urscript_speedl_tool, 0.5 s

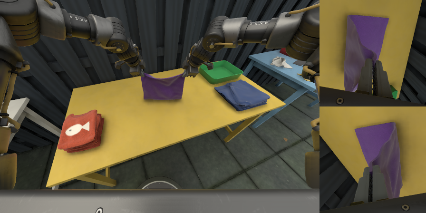R 151 369 567, -17 87 46, -1 47 -88, 3. L -106 368 571, 18 87 46, 1 -47 88, 4. Base. Camera 1419, 0 76 65, 100 0 0

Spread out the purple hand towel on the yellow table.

speedl(in_tool([0.004, 0.072, 0.014, 0.05, 0.01, 0.00]), a=5) # right
rq_move(255) # right
speedl(in_tool([0.004, -0.073, 0.016, -0.03, -0.01, 0.01]), a=5) # left
rq_move(255) # left
set_base([0.000, 0.000, 0.000])
